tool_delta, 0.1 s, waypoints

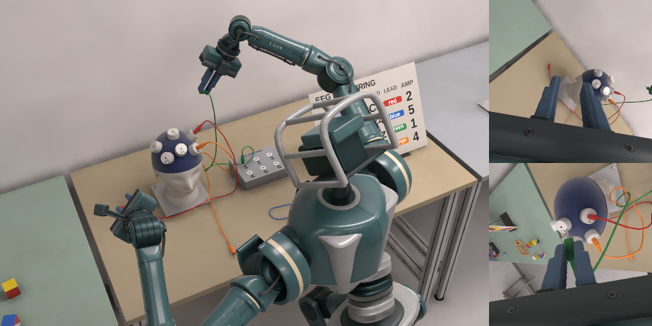R -150 963 1444, -53 83 -18, 81 56 19, 11. L -317 983 992, -39 42 82, 58 -58 57, 27. Base. Camera 2116, -2 66 75, 100 3 0

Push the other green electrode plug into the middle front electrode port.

R432480537488484514489 L501500499 B500499500
